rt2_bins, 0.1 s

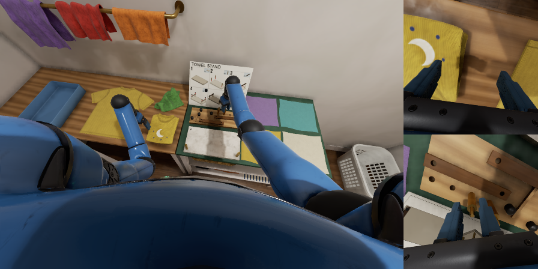R 662 -74 81, -1 0 -100, -58 82 1, 29. L 440 436 105, 0 0 -100, 0 100 0, 94. Base. Head 8 64. Camera 92 10 824, 43 6 -90, 14 -99 0

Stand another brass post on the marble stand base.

0 128 128 121 128 128 128 176 128 128 128 128 128 128 0 128 128 128 128 128
